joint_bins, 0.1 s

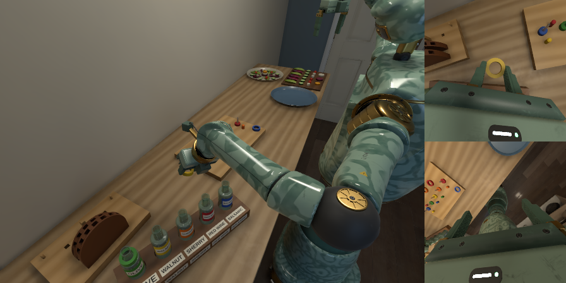R joints 164 57 -115 107 -106 149 -156, 310 -302 461, 0 0 -100, -56 -83 0, 110. L joints 120 90 -117 110 -119 67 -22, 474 477 180, 54 -3 -84, -39 -89 -22, 38. Torso joints 382. Base. Camera 131 814 653, 47 -64 -61, -82 -58 -2

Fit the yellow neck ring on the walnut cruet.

128 128 128 128 128 128 128 255 128 136 133 120 133 131 108 66 128 128 128 128
